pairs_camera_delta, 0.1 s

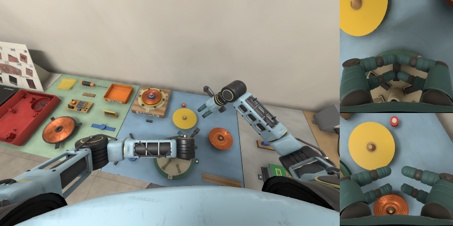R 191 -18 673, -22 29 93, 76 -55 35, 15, tips 19 -15 109, 19 16 109, -19 16 109, -19 -16 109. L 79 154 648, 11 15 98, 75 64 -18, 0, tips 19 7 108, 19 -7 108, -19 -10 110, -19 10 110. Base. Head -4 57. Camera 672, 0 -54 -84

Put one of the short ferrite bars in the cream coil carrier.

R: position x=+0 y=+0 z=+0 grip=+1 thumb thumb_x=+0 thumb_y=+0 thumb_z=+0 index index_x=+0 index_y=-1 index_z=+0 middle middle_x=+0 middle_y=+0 middle_z=+0 ring ring_x=+0 ring_y=+1 ring_z=+0 | L: position x=+0 y=+0 z=+0 rotation rx=+0.0 ry=+0.1 rz=+0.0 thumb thumb_x=+0 thumb_y=-4 thumb_z=-3 index index_x=+0 index_y=+5 index_z=-5 middle middle_x=+0 middle_y=+9 middle_z=-7 ring ring_x=+0 ring_y=-9 ring_z=-7 | base forward=+0 left=+0 turn_left=+0.0 | head pan=+0.2 tilt=+0.1
